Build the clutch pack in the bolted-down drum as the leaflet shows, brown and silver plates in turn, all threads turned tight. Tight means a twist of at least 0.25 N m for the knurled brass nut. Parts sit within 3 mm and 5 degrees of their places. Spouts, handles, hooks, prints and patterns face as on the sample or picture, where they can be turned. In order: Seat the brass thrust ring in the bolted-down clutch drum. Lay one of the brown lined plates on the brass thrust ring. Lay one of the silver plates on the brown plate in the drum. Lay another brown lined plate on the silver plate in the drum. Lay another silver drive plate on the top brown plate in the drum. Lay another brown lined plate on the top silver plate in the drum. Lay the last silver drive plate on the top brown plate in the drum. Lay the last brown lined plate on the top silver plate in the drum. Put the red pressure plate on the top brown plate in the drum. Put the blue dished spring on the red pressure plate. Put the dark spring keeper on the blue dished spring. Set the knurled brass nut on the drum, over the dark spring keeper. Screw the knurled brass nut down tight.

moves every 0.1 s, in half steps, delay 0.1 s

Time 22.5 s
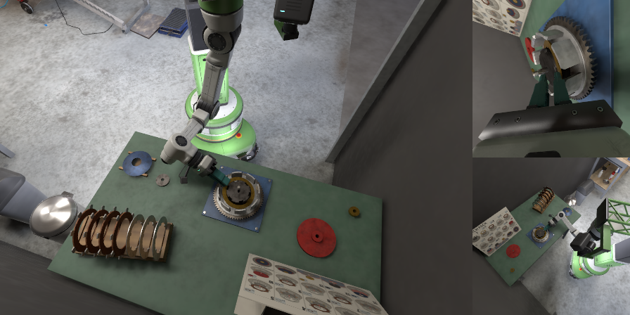C559 R492722354577549459456587522015e468724452

R513516493
R515518492
R500500500
hold
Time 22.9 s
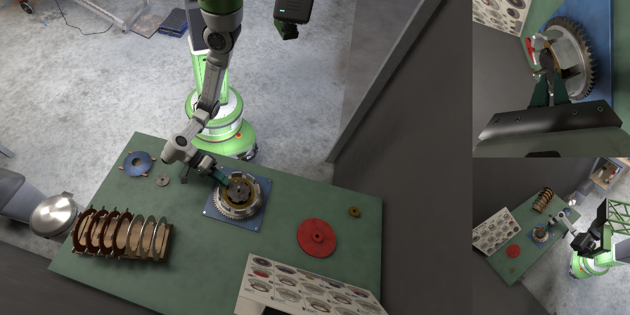C559 R492723354577549458457587522014e469724452

hold
hold
hold
hold
R504506499
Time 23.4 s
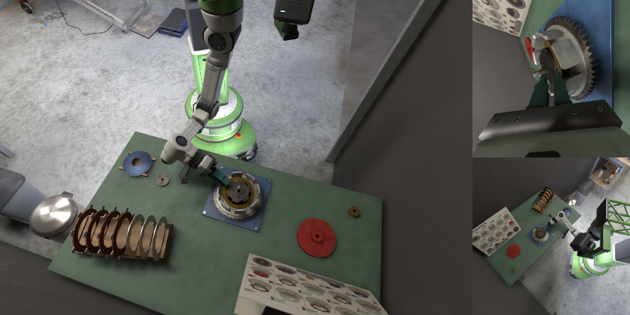C559 R492722354577549459456587523015e468724452

R505510497
R505512495
R506514490
R505514486
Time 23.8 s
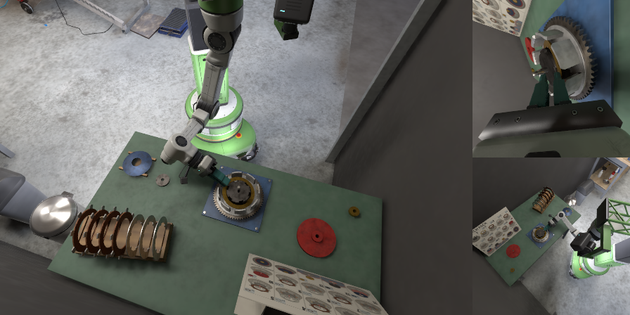C559 R492723354577549459457587522014e468724452

R502516483
hold
hold
hold
